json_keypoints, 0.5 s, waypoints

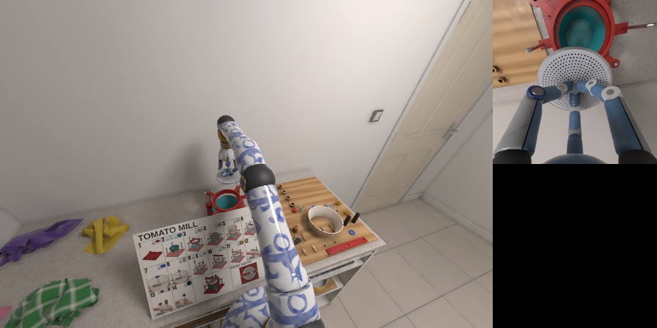R 668 19 1118, 1 2 -100, 65 76 2, 7, tips 0 -12 146, 10 6 145, -10 6 146. Base. Camera 25 125 1621, 78 -24 -57, -30 -96 0
{"arm": {"points": [666.6, 16.3, 1238.4, 658.7, 8.2, 1118.2, 676.4, 28.9, 1118.7], "thumb": [0.0, -11.8, 145.7], "index": [10.0, 6.0, 145.5], "middle": [-9.8, 5.6, 145.6]}, "base": [0.0, 0.0, 0.000]}

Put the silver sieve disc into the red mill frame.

{"arm": {"points": [622.4, 39.6, 1190.1, 612.6, 30.6, 1069.9, 631.9, 53.6, 1070.3], "thumb": [0.0, 7.8, 134.1], "index": [-13.0, -7.9, 128.5], "middle": [14.2, -8.3, 127.6]}}
